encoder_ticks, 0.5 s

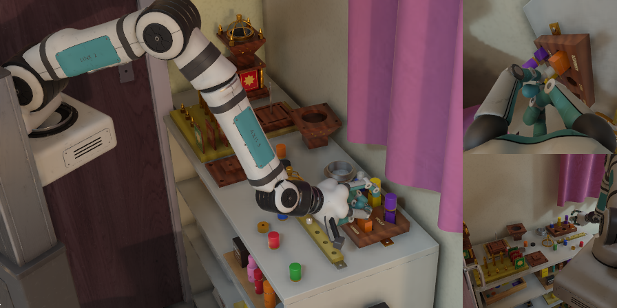R joints 65 61 96 -61 -47 -73, 486 -541 89, 83 -27 -49, 26 96 -9, 13, tips 0 -10 143, -22 7 87, -9 -14 111, -9 13 148, -39 -13 146. Torso joints 766. Base. Camera -594 -1286 1115, 57 61 -55, 69 -72 -8
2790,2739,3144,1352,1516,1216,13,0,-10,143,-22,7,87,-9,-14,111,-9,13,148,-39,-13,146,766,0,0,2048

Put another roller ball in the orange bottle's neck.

2790,2750,3137,1356,1514,1210,0,0,-7,141,-20,7,93,-12,-16,105,-6,7,145,-39,-13,146,766,0,0,2048
